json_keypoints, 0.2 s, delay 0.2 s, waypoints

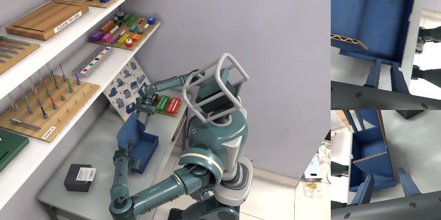R 476 -121 875, 1 74 -67, 100 -2 -1, 50. L 400 117 830, 0 -44 -90, -100 1 0, 21. Base. Camera -53 819 1984, 27 -68 -68, -93 -36 -1
{"right": {"points": [474.6, -210.0, 955.9, 440.9, -120.5, 875.3, 510.9, -122.0, 874.9]}, "left": {"points": [400.5, 169.2, 938.5, 379.8, 117.0, 830.5, 420.5, 116.8, 830.5]}, "base": [0.0, 0.0, 0.000]}

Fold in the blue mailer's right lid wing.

{"right": {"points": [469.4, -238.6, 957.1, 435.7, -152.5, 873.0, 505.7, -153.9, 872.6]}, "left": {"points": [400.9, 168.5, 927.8, 379.7, 118.1, 819.1, 420.1, 117.8, 818.8]}, "base": [-0.3, -0.2, 0.000]}
